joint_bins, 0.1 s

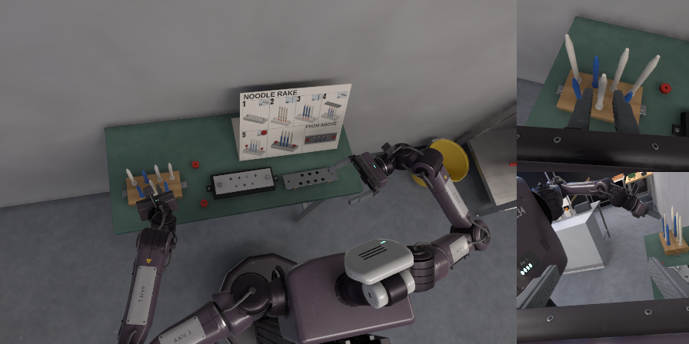R joints 27 69 -12 124 -56 58 -107, 341 -108 358, -27 95 -18, 94 22 -25, 110. L joints 77 114 -90 132 -32 -24 -72, 440 453 183, 72 16 -67, 21 -98 0, 24. Torso joints 736. Base. Camera 86 350 1334, 31 -20 -93, -16 -97 16

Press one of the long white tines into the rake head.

127 128 129 128 128 128 128 255 125 119 125 120 135 126 126 56 128 128 128 128
